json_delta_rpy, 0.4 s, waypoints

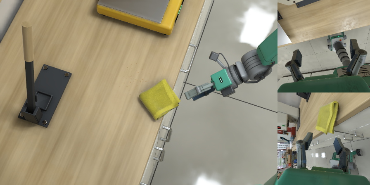R 355 -411 56, 68 55 -49, -26 -45 -86, 60. L 495 187 349, 0 0 -100, 0 -100 0, 116. Base. Camera 321 190 1377, 13 -38 -92, -93 -37 2

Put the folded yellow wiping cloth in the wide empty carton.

{"right": {"position": {"x": -1.4, "y": -0.3, "z": -31.9}, "rotation": {"roll": 17.3, "pitch": -9.3, "yaw": -12.4}}, "left": {"position": {"x": 0.3, "y": 0.3, "z": -0.2}}}
